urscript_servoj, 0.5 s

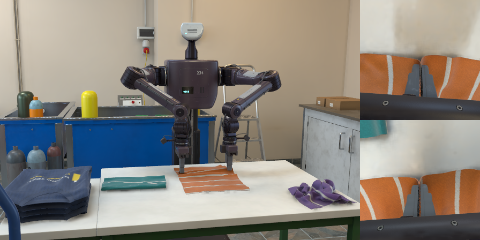R joints 93 26 -123 97 -58 -1 71, 454 -115 827, 1 0 -100, -100 1 -1, 2. L joints 89 29 -117 98 -62 -5 67, 447 120 828, 1 0 -100, 100 -1 1, 2. Torso joints 756. Base. Camera 2183 -396 1349, -98 15 -16, 15 99 0
servoj([1.6288, 0.4465, -2.1413, 1.6909, -1.0148, -0.0235, 1.2311]) # right
rq_move(250) # right
servoj([1.5574, 0.5080, -2.0417, 1.7103, -1.0901, -0.0880, 1.1778]) # left
rq_move(249) # left
set_torso([0.756])
set_base([0.000, 0.000, 0.0000])

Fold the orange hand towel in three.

servoj([1.6451, 0.4536, -2.1303, 1.7001, -1.0350, -0.0057, 1.2333]) # right
rq_move(255) # right
servoj([1.5722, 0.5084, -2.0294, 1.7102, -1.1138, -0.0609, 1.1785]) # left
rq_move(255) # left
set_base([0.000, 0.000, -0.0002])
